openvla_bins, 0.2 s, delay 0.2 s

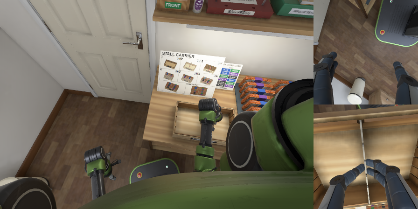R 307 119 868, -6 45 89, -98 -17 2, 0, tips 0 -9 145, 12 7 146, -12 7 146. L -278 375 840, -6 32 95, 35 90 -28, 126, tips 0 75 145, 12 -74 147, -12 -74 147. Base. Head -15 62. Camera 904, 0 -47 -88

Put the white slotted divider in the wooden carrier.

128 128 127 128 128 128 0 128 122 130 128 133 130 128 134 130 128 128 128 128 128 128 255 128 128 128 128 128 128 128 128 128 128 128 128 128 128
